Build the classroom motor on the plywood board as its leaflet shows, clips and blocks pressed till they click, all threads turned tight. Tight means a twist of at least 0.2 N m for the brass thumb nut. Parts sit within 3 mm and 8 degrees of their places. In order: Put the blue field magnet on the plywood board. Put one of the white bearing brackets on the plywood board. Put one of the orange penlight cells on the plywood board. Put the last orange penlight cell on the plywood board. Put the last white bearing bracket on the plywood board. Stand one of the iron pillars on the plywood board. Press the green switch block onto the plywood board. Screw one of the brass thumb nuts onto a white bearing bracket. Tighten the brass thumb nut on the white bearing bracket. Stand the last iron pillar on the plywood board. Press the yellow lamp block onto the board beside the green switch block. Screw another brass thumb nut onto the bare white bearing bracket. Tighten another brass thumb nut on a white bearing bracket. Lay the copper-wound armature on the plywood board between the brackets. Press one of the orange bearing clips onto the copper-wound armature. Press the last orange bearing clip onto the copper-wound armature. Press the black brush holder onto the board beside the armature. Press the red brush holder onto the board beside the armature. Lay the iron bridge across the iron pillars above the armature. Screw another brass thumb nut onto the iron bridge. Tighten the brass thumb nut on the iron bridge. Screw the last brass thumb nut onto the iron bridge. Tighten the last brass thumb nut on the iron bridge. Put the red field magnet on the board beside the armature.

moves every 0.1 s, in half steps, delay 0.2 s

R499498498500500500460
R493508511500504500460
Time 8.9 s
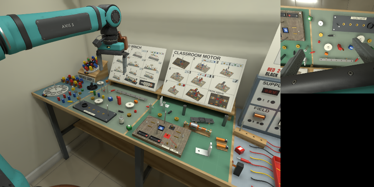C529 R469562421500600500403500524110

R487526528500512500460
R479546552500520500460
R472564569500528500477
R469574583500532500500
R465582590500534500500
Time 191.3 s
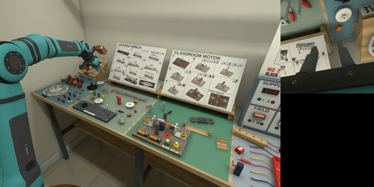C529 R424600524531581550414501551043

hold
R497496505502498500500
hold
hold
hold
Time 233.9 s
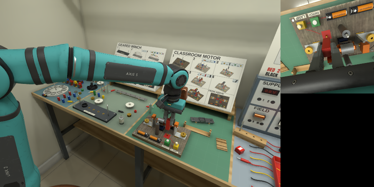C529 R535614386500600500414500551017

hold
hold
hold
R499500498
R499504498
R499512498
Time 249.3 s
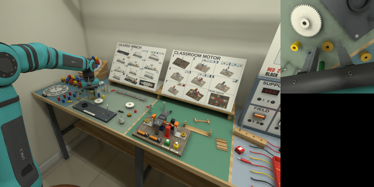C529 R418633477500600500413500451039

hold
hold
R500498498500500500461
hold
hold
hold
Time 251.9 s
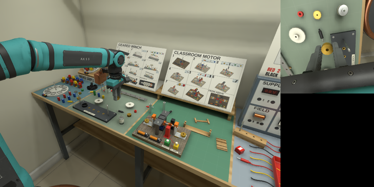C529 R471609432499600501457500410025

R613496403499464498500
R615496403499464498500
R615496403499462498500
R615496403499462498500
R613498405499464498500
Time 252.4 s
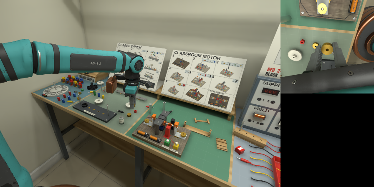C529 R495608413499600501482500402025

R605498409499466498500
R597498417499470498500
R580496429498476500500
R564498444498484500500
R540498465
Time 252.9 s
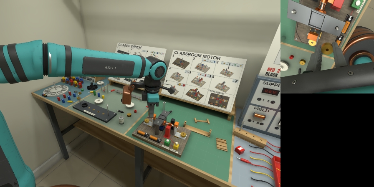C529 R516608394499600501507501400025

hold
R506498493
hold
hold
hold
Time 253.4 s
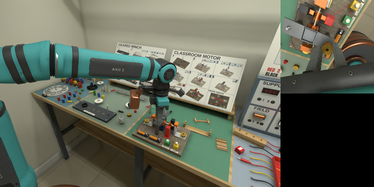C529 R523608389500600500512500401025

hold
hold
R496498501
hold
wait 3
R497500497
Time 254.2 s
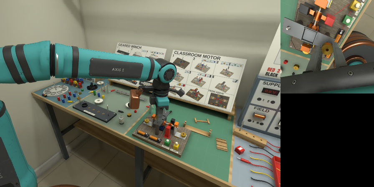C529 R523608389500600500512500401025

R495504497
R497510497
R496516499
R498518500
R498516500
hold
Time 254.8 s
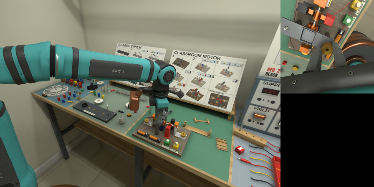C529 R523609389499600500512500401025

hold
hold
R498498500500546500500
R498500500500592498500
R498500500500630498500
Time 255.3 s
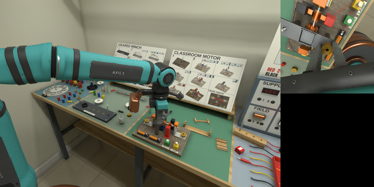C529 R523612389499600500511500401025

R498498500500642500500
R498498500500646500500
R498498500500646500500
R498498500500646498500
R499498498500646498500
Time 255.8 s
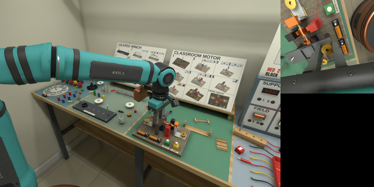C529 R523612389500600500428500430025

R499498498500646500500
R499498498500646500500
R498498500500646498500
R498498500500646498500
R498498500500646500500
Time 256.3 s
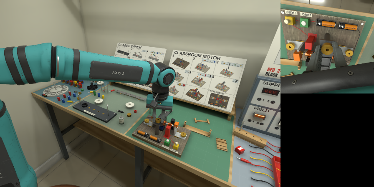C529 R523612389500600500401500517025

R498498500500646500500
R499498498500646500500
R499498498500644500500
R499498498498644500500
R498498500498646500500
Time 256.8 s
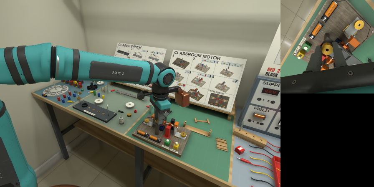C529 R523612389500600500475500597025

R498498500500646500500
R498498500500646500500
R498498500500646500500
R498498500500646500500
R498498500500646500500
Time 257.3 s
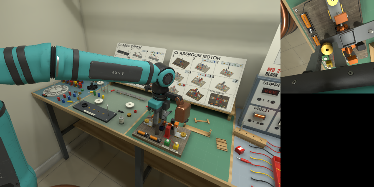C529 R523612389500600500571500570025

R498498500500646502500
R498498500500646502500
R498498500500638500500
R498498500500600500500
hold
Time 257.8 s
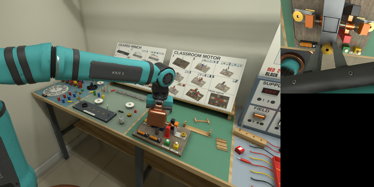C529 R523612389500600500596500473025

hold
hold
hold
hold
R498498500500500500510
R498498500500500500507
